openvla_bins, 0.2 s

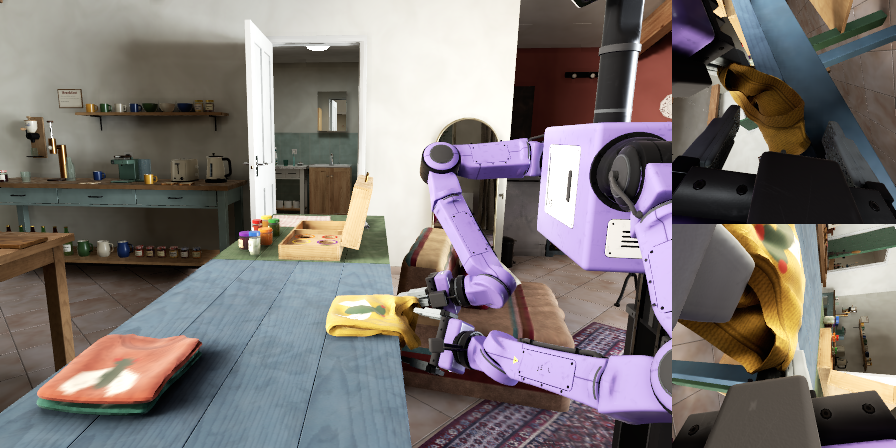R 162 181 1060, -85 22 48, -28 -96 -4, 8. L 168 237 942, -59 3 81, -31 92 -26, 94. Base. Camera 1197, 0 -98 -19

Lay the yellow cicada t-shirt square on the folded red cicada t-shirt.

128 128 129 128 128 128 17 127 124 130 128 128 128 254 128 128 128
